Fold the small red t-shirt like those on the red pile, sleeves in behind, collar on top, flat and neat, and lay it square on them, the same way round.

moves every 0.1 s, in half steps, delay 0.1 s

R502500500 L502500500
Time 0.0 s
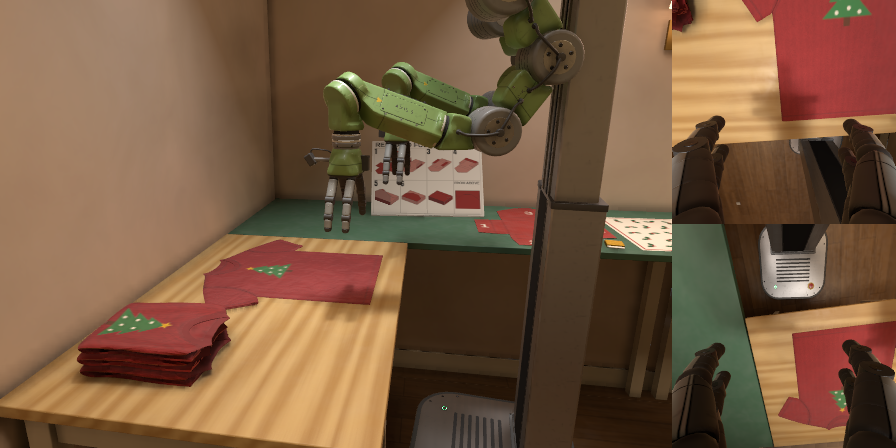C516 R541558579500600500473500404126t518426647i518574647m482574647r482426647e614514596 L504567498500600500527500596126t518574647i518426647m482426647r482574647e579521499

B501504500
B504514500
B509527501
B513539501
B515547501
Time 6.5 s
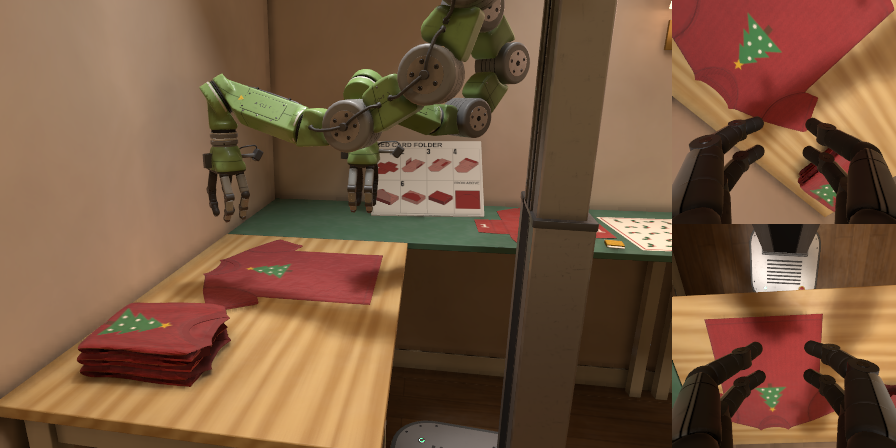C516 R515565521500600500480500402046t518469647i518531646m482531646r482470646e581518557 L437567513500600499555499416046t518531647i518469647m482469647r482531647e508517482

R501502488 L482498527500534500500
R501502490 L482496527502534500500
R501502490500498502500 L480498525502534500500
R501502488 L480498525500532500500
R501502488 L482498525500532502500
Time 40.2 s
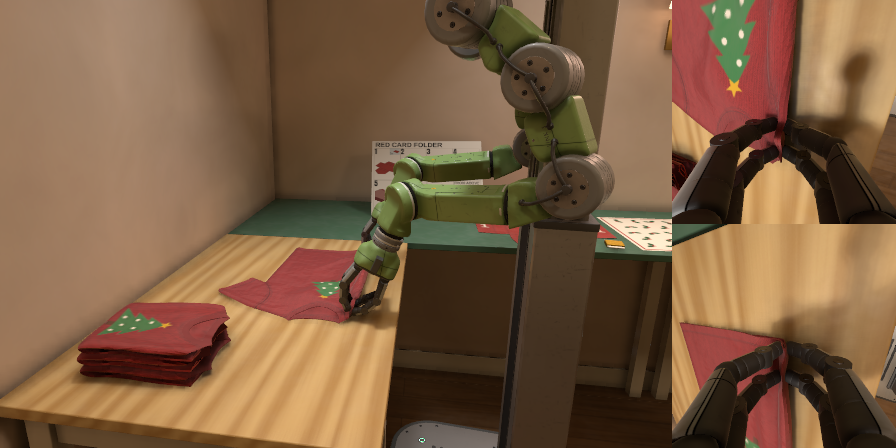C516 R524611572460592507590540484000t519493646i518508647m482507647r482490647e619535544 L509611483460592507590540485000t517503647i518487647m482487647r482504647e592536432

R500500500
hold
hold
L498500502
R498500502 L496500502
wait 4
R500500500t500521487i500467478m500467478r500533479e506520502 Lt501478486i500535480m500534480r500467477
R500498500500500498500t500504495i500487491m500488491r500513491e504520500 L500498500500500498500t501497495i500516492m500515492r500489491e500498500
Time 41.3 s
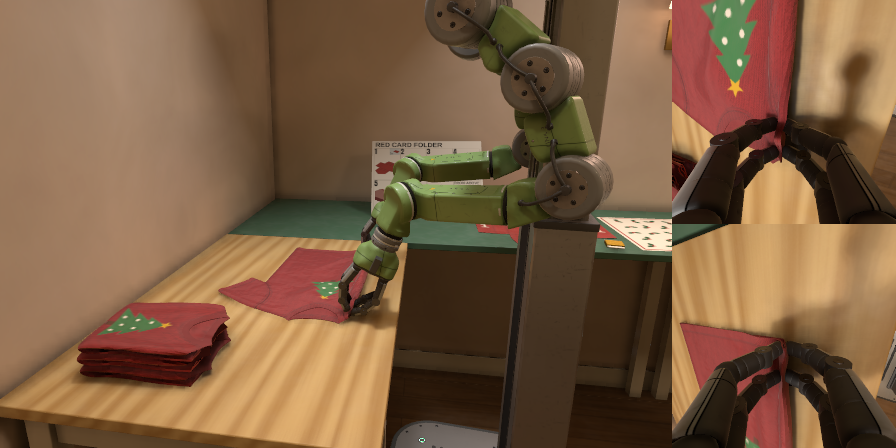C516 R524611572461592507590540484000t519493646i518508647m482507647r482490647e619535544 L508611483461592507590540485000t517503647i518487647m482487647r482504647e592537432

R500496500t500484501i500513499m500514499r500488499e504518500 Lt501519500i500491499m500491499r500516499e502498504
Rt500477501i500523500m500524500r500479500e500508500 L500496500t501525500i500482500m500481500r500526500
R500498500t500475502i500527501m500527501r500476501 L500496500t501528501i500476501m500477501r500528500
R500496500500500498500t500486501i500517501m500518501r500484501 L502496500500500498500t501515500i500484501m500484501r500519500
R500496500t500496500i500506500m500507500r500494500 Lt500506500i500494500m500494500r500507500
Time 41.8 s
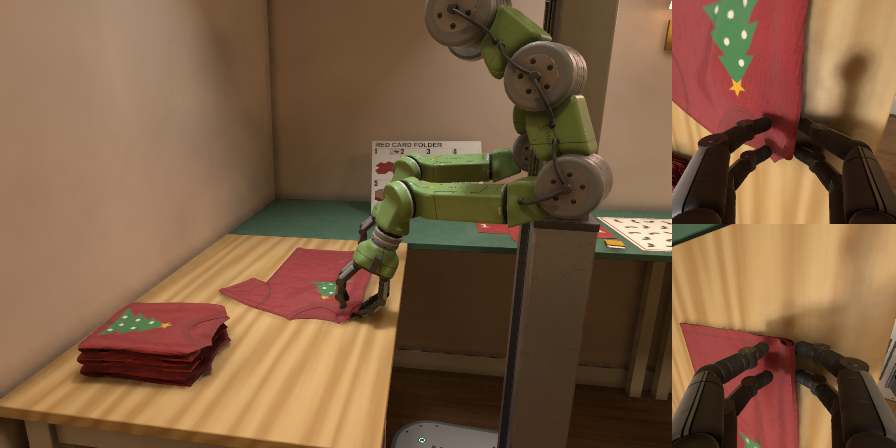C516 R524610572461592507591539484037t519472646i518525646m482525646r482474646e620538544 L508610483461592507591539485036t518526646i518474646m482474646r482525647e592536433

R500496500t500501500m500501500 L500498500
R500496500m500499500 L500498500m500501500
R500496500500500498500 L500496500t500498500i500504500m500504500r500496500
L500496500498500498500t500493499i500509499m500510499r500491499
R500498500498500498500 L500496500t500499500i500501500m500501500r500499500
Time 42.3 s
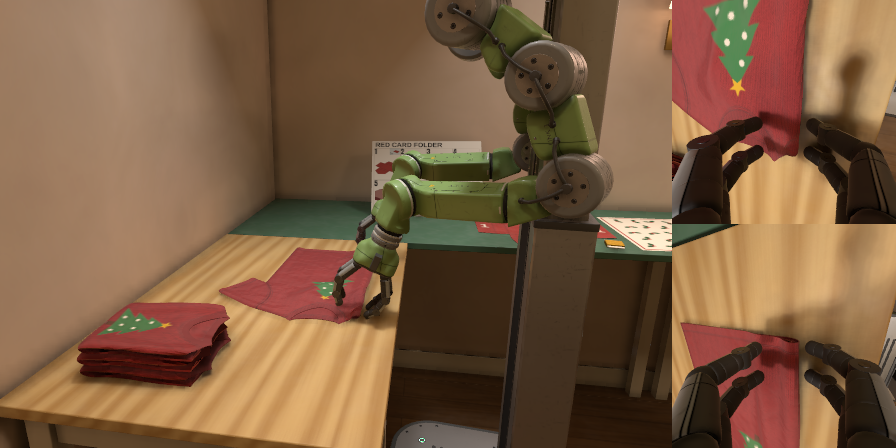C516 R524609572462592507591538484047t519469646i518532646m482532646r482468646e620537544 L509610483462592507591539485047t518532646i518469646m482469646r482531647e592536433

R500496500 Lm500498500r500502500
L500496500
R500498500e500508500 L500496500500500498500e500498500
R502496500500500498500 L500496500
R500490502500500496500 L500492500500500496500
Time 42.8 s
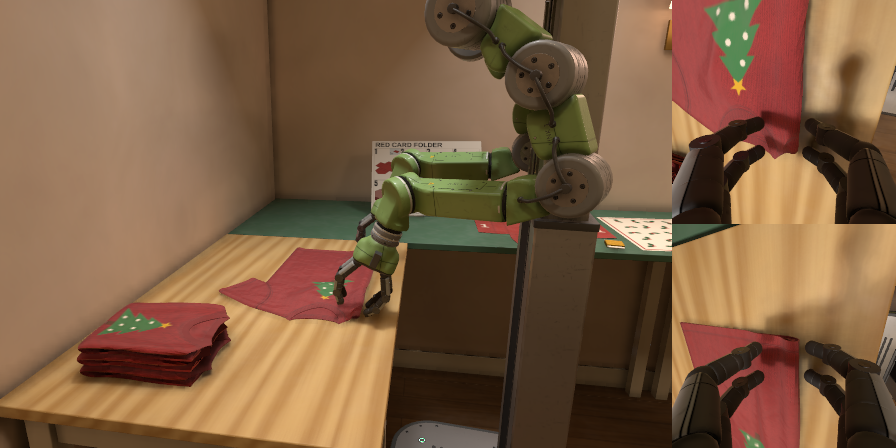C516 R524609572463593506591537484047t519469646i518532646m482531646r482468646e619538544 L509609483463593506592537484044t518530646i518470646m482470646r482530646e592536433

R502486500498500494500 L502484500500500494500
R502482500498500494500 L502480500498500494500
R502478500498500494500 L500478500498500496500
R500476500498500494500 L500478500498500494500
R500478500498500494500 L502478500498500494500
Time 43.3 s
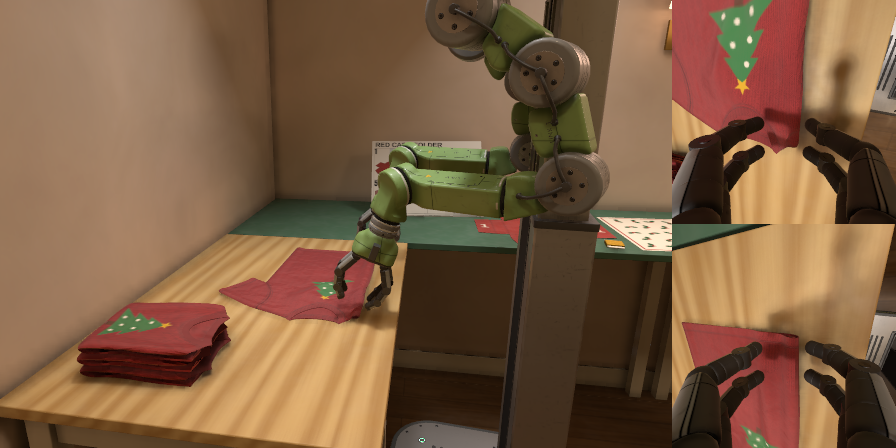C516 R525604572468594506593533484047t519469646i518532646m482531646r482468646e618538545 L509605483467594506593533484045t518530646i518470646m482470646r482531646e592536435

R500482500498500494500 L500480500498500494500
R500486500 L500486500498500494500
R500492500500500498500 L500492500
R500498500500500498500
hold
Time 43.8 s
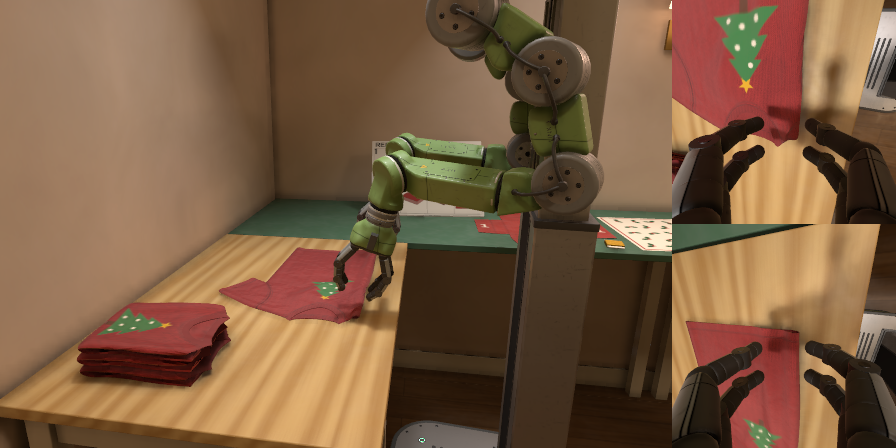C516 R525600572471596505594529483047t519469646i518532646m482531646r482468646e616538546 L510600483472596505594529484045t518530646i518470646m482470646r482531646e592536437

hold
L500500502500502500500
L498500502500504500500
R496500502 L496500502498508500500
R494500502 L494500502496510500500
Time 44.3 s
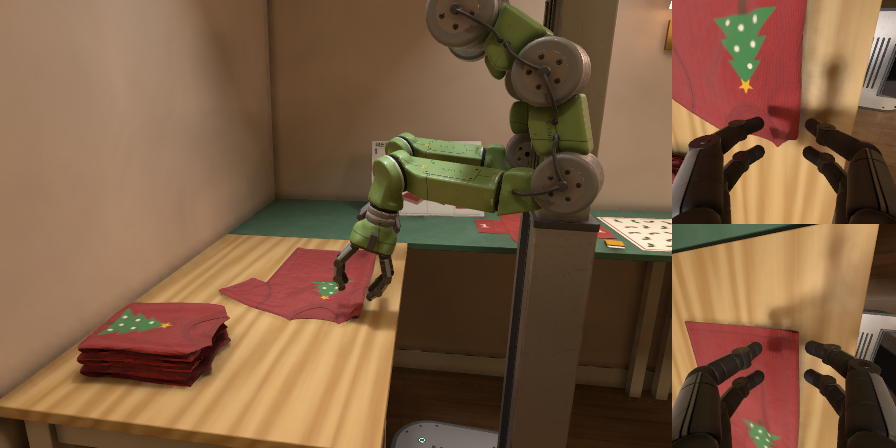C516 R525600572472596505594529483047t519469646i518532646m482531646r482468646e616538546 L510600483472596505594529483045t518530646i518470646m482470646r482531646e592536438

R492500501 L492500501496514500500
R490500501 L490500501496518500500
R490498503500500498500 L490500503494522502500
R488498503 L488500503492524499500
R484500503498500496500 L486500503490528499500
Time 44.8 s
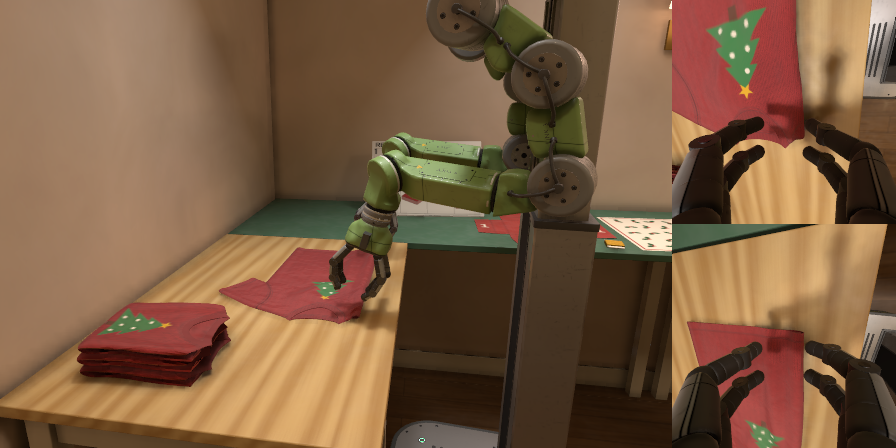C516 R523600573473596505595528483047t519469646i518532646m482531646r482468646e614539547 L508600483473596506590528468045t518530646i518470646m482470646r482531646e591537440

R484500503498500496500 L484498505490532497500
R482500505500500496500 L482500505490536497500
R482500505498500494500 L482500505490536495500
R482500503499500492500 L482500505490536495500
R482500503499500492500 L482498505490536495500
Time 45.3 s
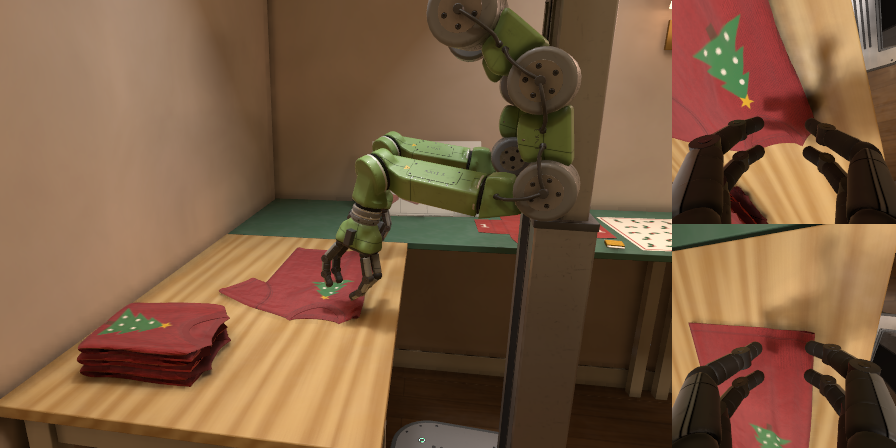C516 R519600573476597504596524483047t519469646i518531646m482531646r482468646e607542549 L504600484477597505577521440045t518530646i518470646m482470646r482531646e586541445

R482500503499500492500 L482500505490536493500
R482498505498500494500 L482500505490536493500
R482500505499500492500 L482500503492538493500
R482500503499500492500 L482498503492538493500
R482498503499500492500 L482498505493536491500
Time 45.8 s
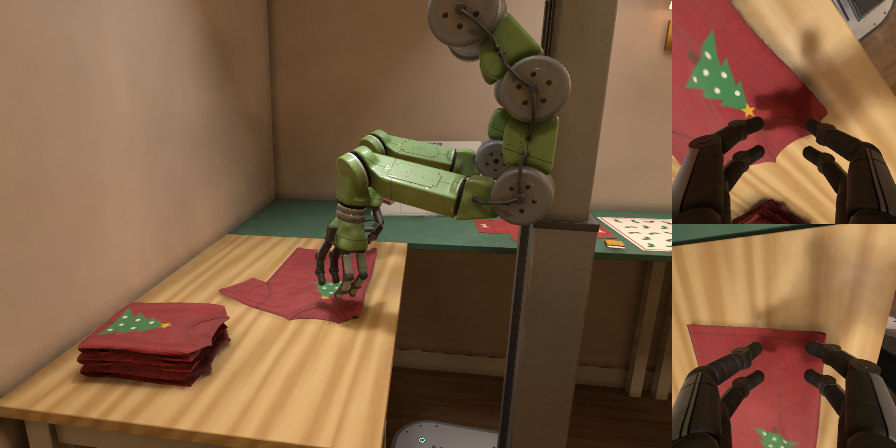C516 R514600574484599503597517483047t519469646i518532646m482531646r482468646e598544552 L499600485483599504552512416045t518530646i518470646m482470646r482531646e579544450

R482498503499500492500 L482500505493536491500
R482498505499500492500 L482500505494538494500
R482500505499500492500 L482498505494538494500
R484500503499500492500 L484498503494536494500
R484498503499500492500 L484500503496536494500
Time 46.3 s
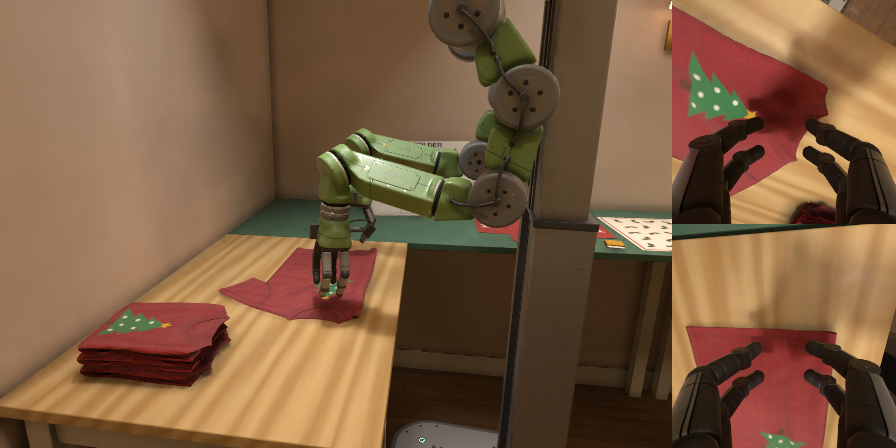C516 R509600575492600501598508483047t519469646i518531646m482531646r482468646e587544556 L493600487492600502517503402045t518530646i518470646m482470646r482531646e568546456

R484498503498500494500 L484500505498538494500
R482498503498500494500 L482498505496538494500
R482498503 L484498503496538494500
R482500503500500496500 L484500503498538496500
R484500503500498496500 L484500505498536496500
